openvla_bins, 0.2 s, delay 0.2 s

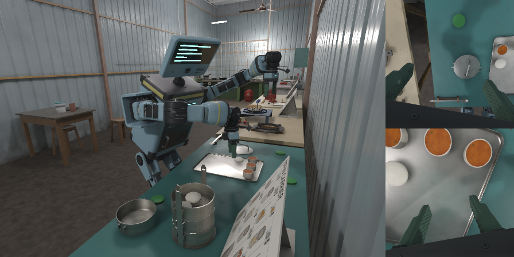R 203 125 1083, 8 96 28, 5 28 -96, 61. L 471 -213 1286, 3 96 29, -65 23 -72, 110. Base. Camera 534, -3 -96 -28

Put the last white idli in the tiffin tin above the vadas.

144 130 161 129 98 114 141 128 128 128 128 128 128 255 128 128 128
